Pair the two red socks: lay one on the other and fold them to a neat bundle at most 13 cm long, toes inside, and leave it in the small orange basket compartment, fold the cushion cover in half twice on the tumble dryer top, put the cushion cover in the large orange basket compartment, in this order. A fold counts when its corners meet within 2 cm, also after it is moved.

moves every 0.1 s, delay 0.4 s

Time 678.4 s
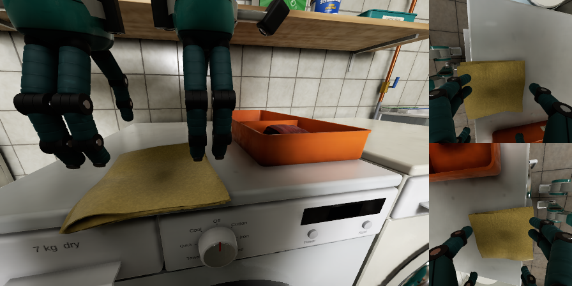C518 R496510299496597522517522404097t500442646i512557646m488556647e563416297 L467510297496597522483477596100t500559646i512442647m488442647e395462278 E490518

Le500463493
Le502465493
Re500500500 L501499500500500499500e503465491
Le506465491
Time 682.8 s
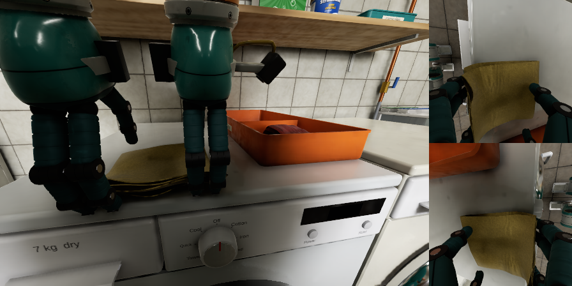C518 R496520299494594534517534408097t500442646i512557646m488557647e554418298 L468521295494594534484466593100t500559646i512442647m488442647e431403264 E490518

Rt500505500i500494501m500495500 Lt500495500i500505500m500504500e495502501
hold
R500501499i500494500m500495500 L500500499i500505500m500504500e491505503
R500501498t500502500i500495500m500495500 Lt500498500i500505500m500505500e490506504
R500501498i500496500m500495500 L500501498i500505500m500505500
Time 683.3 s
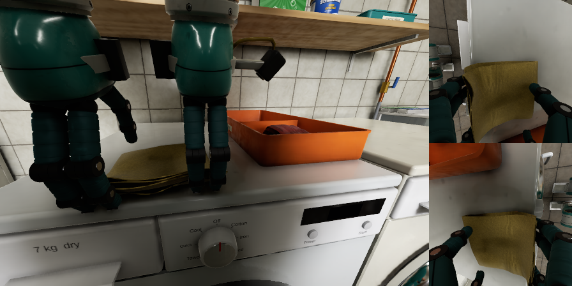C518 R496520300494594534517534408096t500443646i512556646m488556647e555418298 L468520295494594534484466593099t500558646i512443647m488443647e431403264 E490518

R500501498499500500500t500502500i500495500m500495500 L500501498t500498500i500505500m500505500e492505504
Rt500503500i500495500m500495500 L501501498t500497500i500505500m500505500e490507505
R500501498t500504500i500495500m500495500 L500501498499500500500t500496500i500505500m500505500e491507504
R501501497t500504500i500495500m500495500 L500501498i500505500m500505500e493506503
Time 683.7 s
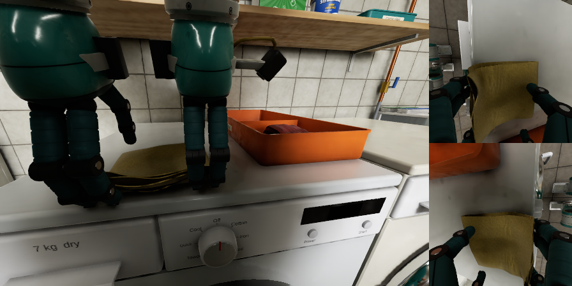C518 R496520299494594534517534408085t500447646i512549647m488550647e554418298 L468520295494594534484466593089t500554646i512449647m488448647e428405265 E490518

R501501497t500504500i500495500m500495500 L501501497t500497500i500505500m500505500e493506504
R501501497t500504500i500495500m500495500 L501502496t500496500i500505500m500505500e494506504
R500501496t500504500i500495500m500495500 L500502497t500496500i500505500m500505500e494506504
R500502496t500504500i500495500m500495500 L500502497t500496500i500505500m500505500e493506504
